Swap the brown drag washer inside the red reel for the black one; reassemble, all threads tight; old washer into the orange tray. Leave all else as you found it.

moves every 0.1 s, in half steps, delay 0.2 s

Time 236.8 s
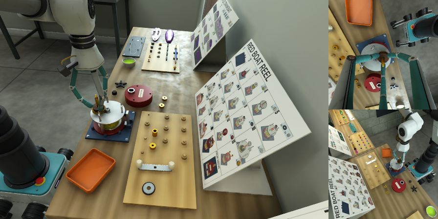C542 R452608369500600500438500579028t500480700i518510700m481511700e431504286

Rm509495497
Rt500505498i492496497m509495497
Rt500507498i490495497m510494497
R499498502t500508498i489494496m512494496
R499494502t500509498i488493496m513493496
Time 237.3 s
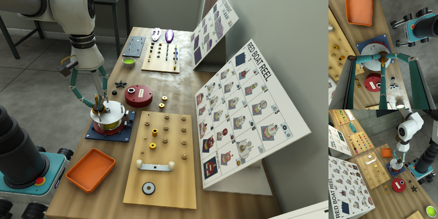C542 R452608369500600500438500579022t500484698i515508698m484509699e431504286

R499492502t500510497i486492495m515492495
R497486501
R497480503
R497474503
R499466504
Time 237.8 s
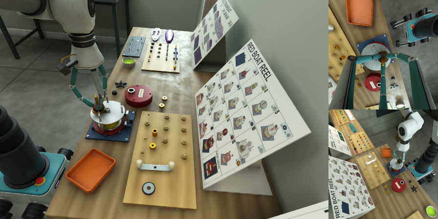C542 R452607369500600500438500579022t500484698i515509698m484509699e430503285

R499462502
R499458502e486482492
R497458501e485480494
R497458503
R507456494
